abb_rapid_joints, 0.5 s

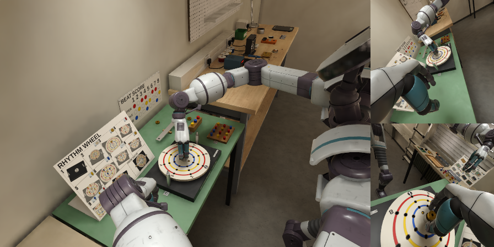R joints 106 34 -90 91 115 -67 -69, 680 -9 105, 1 1 -100, -45 89 0, 36, tips 22 30 154, 33 87 155, 9 86 155. L joints 96 83 -69 112 111 -62 -43, 597 387 215, 1 0 -100, -42 91 0, 42, tips 22 -27 153, 34 -89 154, 9 -89 154. Torso joints 445. Base. Camera 246 748 923, 39 -70 -60, -89 -46 -4
T_ROB_R: MoveAbsJ [106.2,34.4,-89.5,90.8,115.4,-67.5,-68.8], vmax, fine, tool0;
T_ROB_R: g_MoveTo 35.8;
T_ROB_R: Set_thumb [21.6,30.1,153.6];
T_ROB_R: Set_index [33.1,86.5,155.2];
T_ROB_R: Set_middle [9.4,86.2,154.6];
T_ROB_L: MoveAbsJ [96.2,82.8,-69.1,112.1,111.4,-62.0,-42.6], vmax, fine, tool0;
T_ROB_L: g_MoveTo 42.3;
T_ROB_L: Set_thumb [21.6,-26.6,152.8];
T_ROB_L: Set_index [33.6,-89.1,154.2];
T_ROB_L: Set_middle [8.5,-89.4,154.2];
Set_torso [445.1];
Set_base [0.0,0.0,0.0];

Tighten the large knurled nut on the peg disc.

T_ROB_R: MoveAbsJ [109.3,19.9,-93.5,75.7,118.0,-99.6,-115.9], vmax, fine, tool0;
T_ROB_R: g_MoveTo 35.5;
T_ROB_R: Set_thumb [21.5,30.1,153.7];
T_ROB_R: Set_index [33.0,86.5,155.3];
T_ROB_L: MoveAbsJ [96.0,82.8,-69.2,112.1,111.5,-61.9,-42.7], vmax, fine, tool0;
T_ROB_L: Set_thumb [21.7,-26.5,152.8];
T_ROB_L: Set_index [33.5,-89.1,154.3];
T_ROB_L: Set_middle [8.5,-90.0,154.3];
Set_torso [446.1];
Set_base [0.2,0.2,0.0];
